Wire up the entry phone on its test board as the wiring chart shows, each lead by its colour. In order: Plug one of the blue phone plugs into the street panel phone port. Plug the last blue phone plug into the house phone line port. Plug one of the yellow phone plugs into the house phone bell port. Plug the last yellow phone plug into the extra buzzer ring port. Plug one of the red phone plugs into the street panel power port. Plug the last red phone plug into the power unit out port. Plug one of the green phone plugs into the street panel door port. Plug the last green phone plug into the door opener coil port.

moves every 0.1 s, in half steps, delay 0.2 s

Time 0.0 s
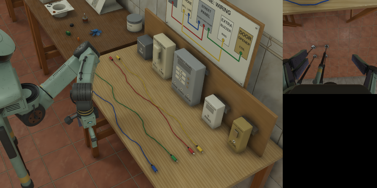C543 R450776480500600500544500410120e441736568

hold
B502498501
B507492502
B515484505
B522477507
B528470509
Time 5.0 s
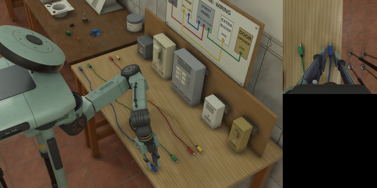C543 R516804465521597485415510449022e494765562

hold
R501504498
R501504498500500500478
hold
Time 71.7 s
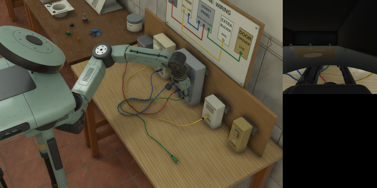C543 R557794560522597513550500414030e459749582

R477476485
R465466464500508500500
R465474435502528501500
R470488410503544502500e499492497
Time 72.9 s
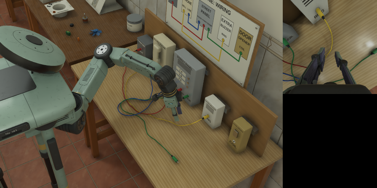C543 R544789517527596500478506403030e465747579

R481502400503554499500e550508473
R481508402503554499500e552508469
R483518408503552499500
R485526420503546499500
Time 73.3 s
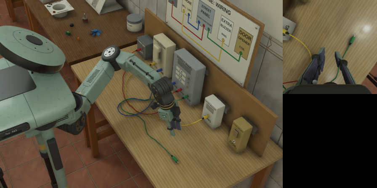C543 R540789495526596492441509420030e476748573

R488524443502534501500
R493518464500524500500
R495510484
hold
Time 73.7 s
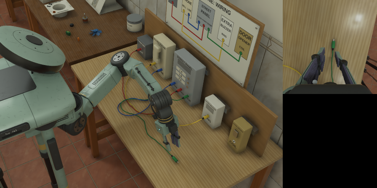C543 R537794479522597486419510443030e484752568

hold
hold
R504512497500500500492
R507526495
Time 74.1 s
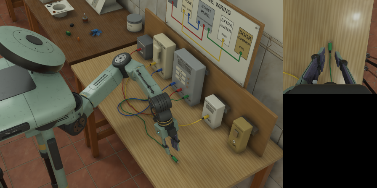C543 R537795479522596485418510444030e484752568

R507532495
R507532495
R506526494e503504499
R505522496
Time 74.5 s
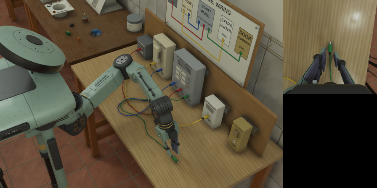C543 R538800478522596486418510444022e486755567

R504518497
R504518497
R503512499
hold
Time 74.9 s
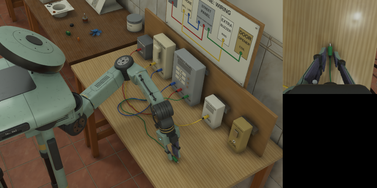C543 R539805477522596485418510444022e487756567

R500502500500500500478
hold
hold
hold
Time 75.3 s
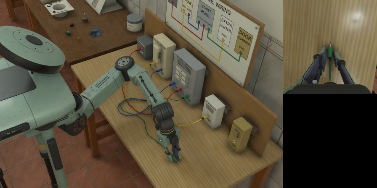C543 R539806477522596485418510444019e487757567

hold
hold
R500500500
hold
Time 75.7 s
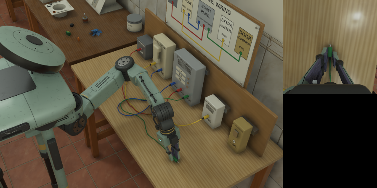C543 R539806477522596485418510444013e487757567

hold
R500486500500490500500
R502470501497476501500
R504452500495464502500
R512448500495454502500
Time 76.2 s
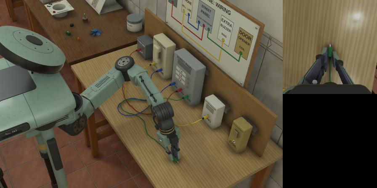C543 R539804477523596486421510439013e487755566

R531456501495450502500e506458478
R550472501493448501500e512468475
R564486501493448501500e519478470
R570492502493448501500e524484465
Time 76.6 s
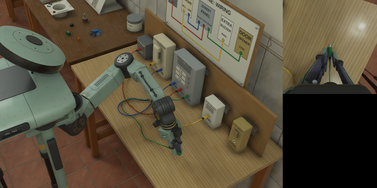C543 R544794477526596490446506416013e488747562

R574494503493446501500e529496464
R574494503494446499500e538516461
R574496503494446499500e537514459
R574496503494446499500
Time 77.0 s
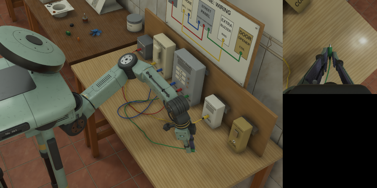C543 R559792478527596496483501401013e495747554

R572494502496446500500
R572494502496448500500
R569496504494452499500
R565498507494458499500
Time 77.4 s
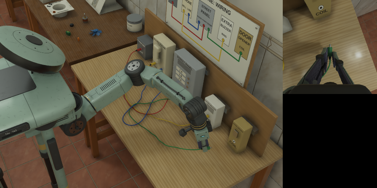C543 R575791478526596503524497403013e502747543

R558506512496470500500e519504462
R552512518498482499500
R546514521
R535514520
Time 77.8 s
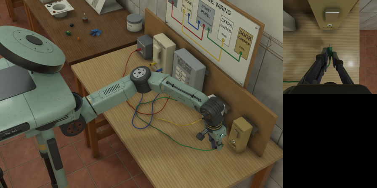C543 R589791480524597506549493413013e507748534

R521510512
hold
R500500500
hold
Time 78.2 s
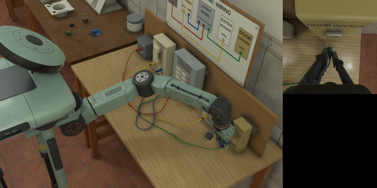C543 R595794484525597506550493414013e508750533

hold
hold
hold
R509500505500498500500
R517500510
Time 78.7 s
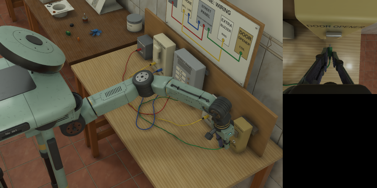C543 R595794484525597507550493414013e508750533

R520502509500498500500
R515502506
R512500507
R512498507
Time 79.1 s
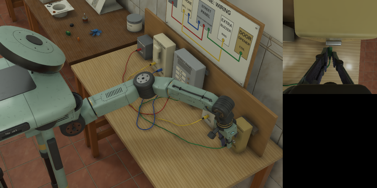C543 R598794485525597507551493414013e509751530

R514500508
R514500508
R517500510
R519500511
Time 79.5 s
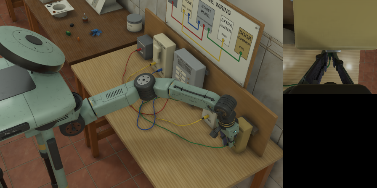C543 R600794486524597507551493415013e510752529

hold
hold
R507500504
R503500502
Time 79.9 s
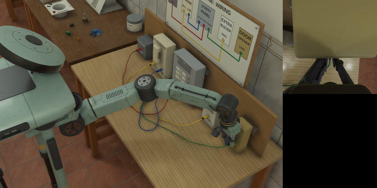C543 R601794487523597506551493414013e510752527

R500500500e496492507
R498500499e494490506
hold
hold
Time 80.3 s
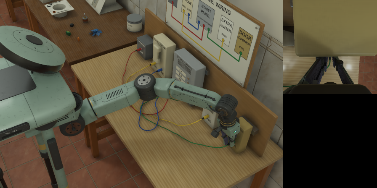C543 R601794487525597507551493414013e510751529

hold
hold
R498500499500500500517
hold
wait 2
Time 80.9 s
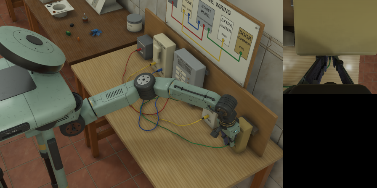C543 R601794487525597507551493414021e509751529

hold
hold
R497496498
R482482492
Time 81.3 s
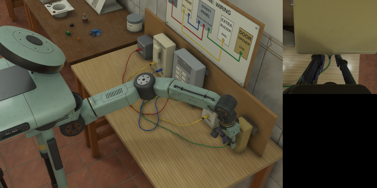C543 R601794487525597507551493414030e509751529

R462464481500500500540
R439444466503500502540
R419432452504500505540e482452504
R410432447506500506540e481450496
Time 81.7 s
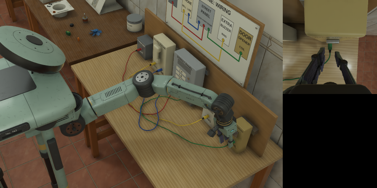C543 R593787483525597508551494414034e507747531

R414436449506502506540e483454490
R433452460504502505540
R454466472504500505540
R477484487502500505532
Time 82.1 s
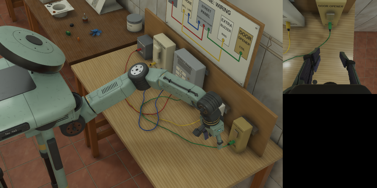C543 R576773472523597512550498414068e503737530

hold
R500500500
R499500497500500500500
hold
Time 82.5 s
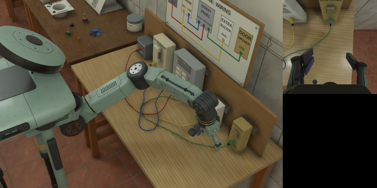C543 R573771471521597512551500414100e503736529

R500500500
hold
hold
hold
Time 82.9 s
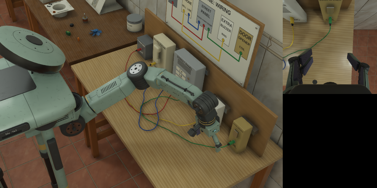C543 R573771470521597512551500414100e503736529

hold
hold
hold
hold
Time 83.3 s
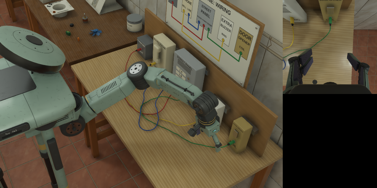C543 R573771471521597512551500414100e503736529

hold
hold
hold
hold
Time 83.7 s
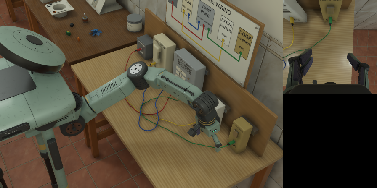C543 R573771471521597512551500414100e503736529

done
